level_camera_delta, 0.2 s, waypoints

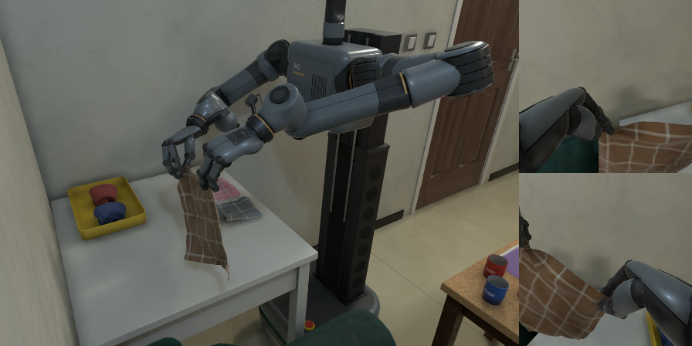R -205 446 873, 6 83 -55, -83 -27 -49, 0, tips 16 38 124, 24 51 125, 6 49 125, -13 47 121. L -105 372 702, -39 92 9, 71 23 67, 0, tips 10 -54 119, 23 -37 119, 6 -60 129, -13 -48 120. Base. Camera 1477, 0 46 89, 100 0 0

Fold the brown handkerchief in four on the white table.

R499480504511499509500t507541478i498475487m500487492r500500500 L501511497506512510501t511476486i499509495m500523488r500500500 B500500500
